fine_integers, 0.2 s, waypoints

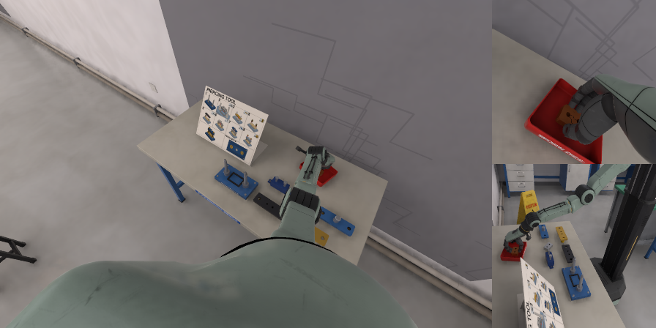R 815 -1 829, -1 -2 -100, 92 -39 0, 34, tips 20 29 149, 30 82 150, 8 82 150, -13 51 67. Base. Camera 94 36 1713, 51 29 -81, 49 -87 0
81516,-88,82927,26073,17292,-308,3404,1955,2883,14858,3020,8180,14959,817,8214,14954,-1340,5122,6712,0,0,0

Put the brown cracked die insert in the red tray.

81534,-93,83021,26070,17287,-304,3456,1955,2783,14858,3021,8280,14959,817,8314,14954,-1340,5049,6712,23,0,0
